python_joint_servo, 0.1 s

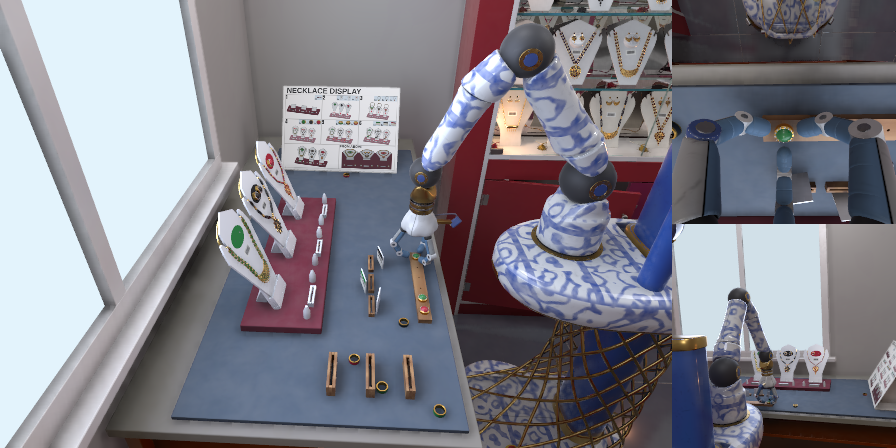R joints -8 30 -15 128 18 24 -82, 412 -36 885, 0 0 -100, 51 86 0, 32, tips 0 -25 133, 21 12 132, -21 12 132. Torso joints 585. Base. Camera 563 904 1602, 5 -83 -55, -100 -6 -1
arm.servo_j([-0.132, 0.524, -0.263, 2.237, 0.322, 0.418, -1.431])
arm.gripper.move(0.032)
arm.move_thumb(0.000, -0.025, 0.133)
arm.move_index(0.021, 0.012, 0.132)
arm.move_middle(-0.021, 0.012, 0.132)
torso.move(0.585)
base.move(0.000, 0.000, 0.000)

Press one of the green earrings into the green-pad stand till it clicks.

arm.servo_j([-0.128, 0.522, -0.261, 2.241, 0.323, 0.413, -1.433])
arm.move_thumb(0.000, -0.024, 0.133)
